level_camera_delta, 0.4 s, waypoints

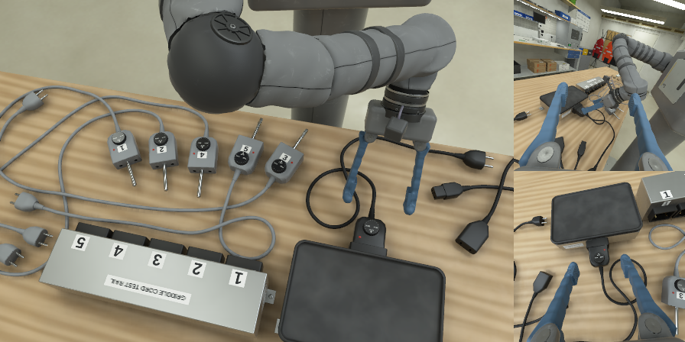R 167 693 282, -14 79 -60, -97 -1 23, 86. L 391 475 333, -96 7 -27, -28 -13 95, 124. Camera 798, -5 90 44, 100 6 0

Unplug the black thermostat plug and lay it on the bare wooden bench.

R491560461500500500500 L500500500
